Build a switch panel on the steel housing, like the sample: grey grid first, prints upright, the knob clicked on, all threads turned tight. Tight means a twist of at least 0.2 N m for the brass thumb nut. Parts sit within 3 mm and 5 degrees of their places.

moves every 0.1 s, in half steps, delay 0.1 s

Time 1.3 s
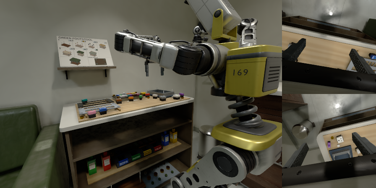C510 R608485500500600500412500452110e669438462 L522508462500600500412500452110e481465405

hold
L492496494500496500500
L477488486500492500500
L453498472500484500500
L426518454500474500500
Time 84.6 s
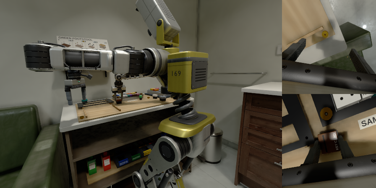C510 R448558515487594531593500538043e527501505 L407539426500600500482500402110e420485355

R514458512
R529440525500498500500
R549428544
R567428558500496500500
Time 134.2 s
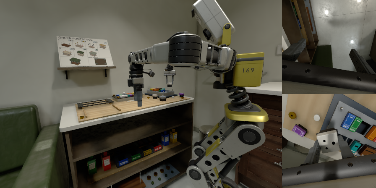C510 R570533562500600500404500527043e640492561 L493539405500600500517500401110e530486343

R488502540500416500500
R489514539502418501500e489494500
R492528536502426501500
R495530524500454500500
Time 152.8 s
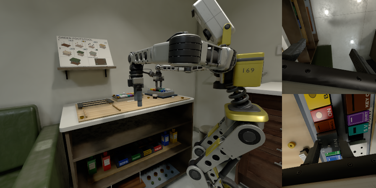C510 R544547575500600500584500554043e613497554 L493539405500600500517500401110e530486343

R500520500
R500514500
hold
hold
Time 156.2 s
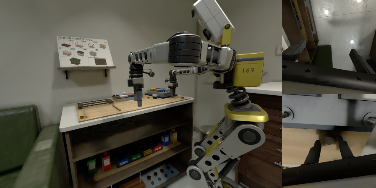C510 R574561547500600500565500576042e645502560 L493539405500600500517500401110e530486343

R500510500
hold
hold
R500498500500500500460
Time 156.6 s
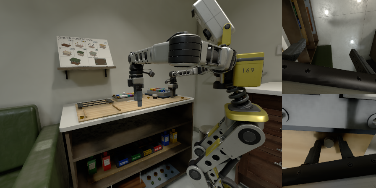C510 R574564547500600500565500576042e645503560 L493539405500600500517500401110e530486343

R500498500500500500460
R500500500500500500470
hold
hold
hold
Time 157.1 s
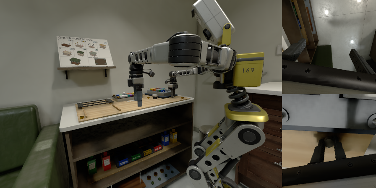C510 R574564547500600500565500576022e645503560 L493539405500600500517500401110e530486343

R500492500
R499482502
R493464506500502500500
R487446510500506500500
R479424519500510500500
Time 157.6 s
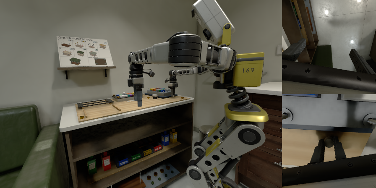C510 R574560548500600500566500575022e645502560 L493539405500600500517500401110e530486343

R470412531500514500500
R457418541500520500500
R445434551500524500500
R431460563501530498500
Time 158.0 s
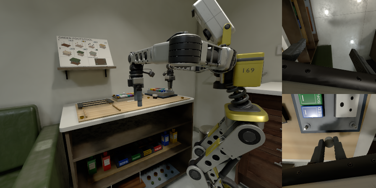C510 R567543554500600500573500568022e639497560 L493539405500600500517500401110e530486343

R423482572500534500500
R422502574502534501500
R430514566502530501500
R451522547502522501500
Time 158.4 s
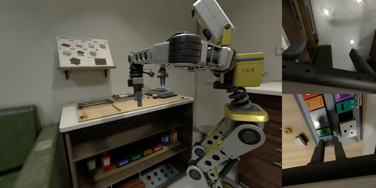C510 R554537567500600499586500551022e622495557 L493539405500600500517500401110e530486343

R472526527504512502500
R488518513502506501500
hold
R500502500
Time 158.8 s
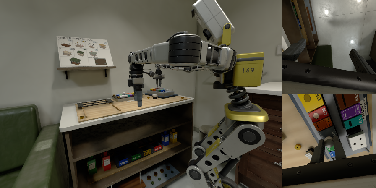C510 R544542575500600500592500538022e612495554 L493539405500600500517500401110e530486343

hold
hold
hold
R500492500
R499482497
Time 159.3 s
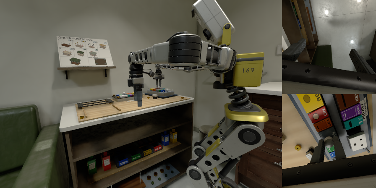C510 R544542575500600500592500538022e613495554 L493539405500600500517500401110e530486343

R497472481502500501500
R496468462504500502500
R494482435507500503500e514492508
R492502410509500504500
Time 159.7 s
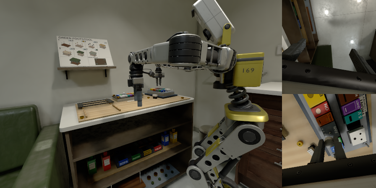C510 R544538573500600501592500538022e613494554 L493539405500600500517500401110e530486343

R489526396507500503500
R489542396507500503500
R489550396509500504500
R490550399509500504500
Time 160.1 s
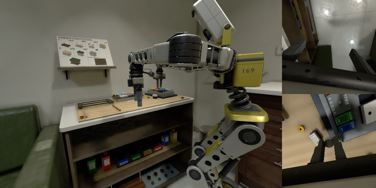C510 R542541551497600508592500538022e615496554 L493539405500600500517500401110e530487343

R489554405507500503500
R490556418506500502500
R495550444504500502500
R497538471
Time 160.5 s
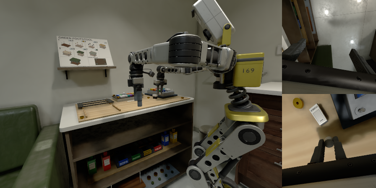C510 R539553530494599515592500538022e609502551 L493539405500600500517500401110e530487343

R498520488
hold
R500500500
hold
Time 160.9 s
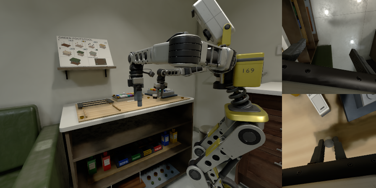C510 R539558526494599515592500538022e607505550 L493539405500600500517500401110e530487343

hold
R499502502502500501500
R499506502
R500510500
R500512500
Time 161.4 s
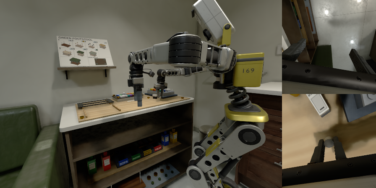C510 R539559526494599516592500538022e607505550 L493539405500600500517500401110e530487343

R500512500
R500512500
R500512500
R500512500
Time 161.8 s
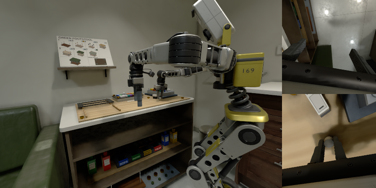C510 R539561526494599516592500538022e607506549 L493539405500600500517500401110e530487343

R500510500
R500508500
hold
hold
